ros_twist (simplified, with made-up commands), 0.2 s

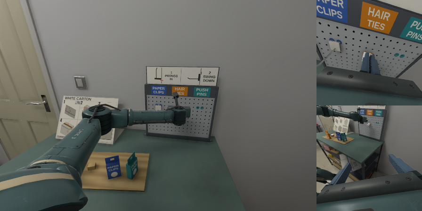R 387 -293 250, 44 85 -28, 89 -38 26, 110. L 696 398 255, 84 49 -22, 50 -86 0, 3. Base. Head 39 21. Camera 100 59 529, 72 59 -36, 64 -77 0

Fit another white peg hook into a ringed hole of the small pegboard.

right_twist: {linear: {x: 0.000, y: 0.000, z: 0.000}, angular: {x: 0.00, y: 0.00, z: 0.00}}
right_gripper: {position: 0.110}
left_twist: {linear: {x: -0.018, y: -0.009, z: -0.046}, angular: {x: 0.35, y: -0.54, z: 0.00}}
left_gripper: {position: 0.000}
cmd_vel: {linear: {x: 0.000, y: 0.000}, angular: {z: 0.00}}
head: {pan: 0.00, tilt: 0.00}
